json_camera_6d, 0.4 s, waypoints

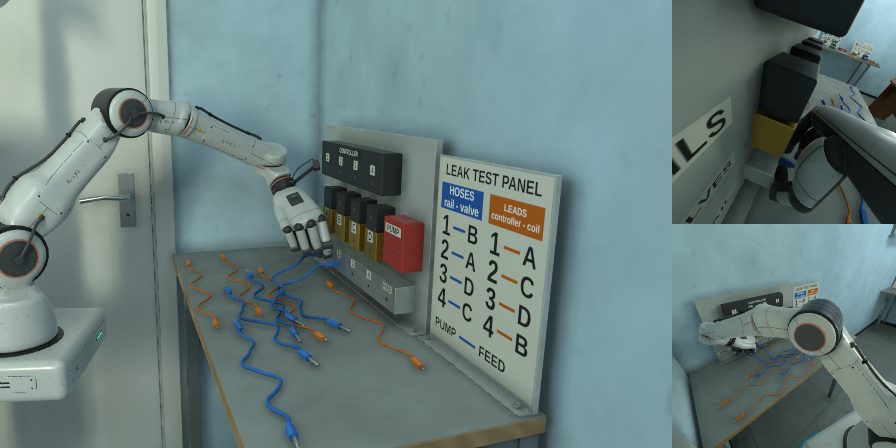R -34 84 1478, 28 91 31, 36 20 -91, 12, tips 24 43 155, 25 91 157, 9 62 104, -14 58 92, -30 56 83. Base. Camera 436, 2 -98 -21
{"arm": {"position": [-0.034, 0.084, 1.478], "rotation": [0.891, -0.368, 0.266, 0.355, 0.201, -0.913], "gripper": 0.012, "thumb": [0.024, 0.043, 0.155], "index": [0.025, 0.091, 0.157], "middle": [0.009, 0.062, 0.104], "ring": [-0.014, 0.058, 0.092], "little": [-0.030, 0.056, 0.083]}, "base": [0.000, 0.000, 0.000]}

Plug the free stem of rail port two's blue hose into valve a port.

{"arm": {"position": [-0.039, 0.076, 1.474], "rotation": [0.891, -0.369, 0.265, 0.355, 0.201, -0.913], "gripper": 0.011, "thumb": [0.024, 0.044, 0.154], "index": [0.025, 0.091, 0.157], "middle": [0.009, 0.062, 0.106], "ring": [-0.014, 0.057, 0.094], "little": [-0.030, 0.056, 0.084]}, "base": [0.000, 0.000, 0.000]}
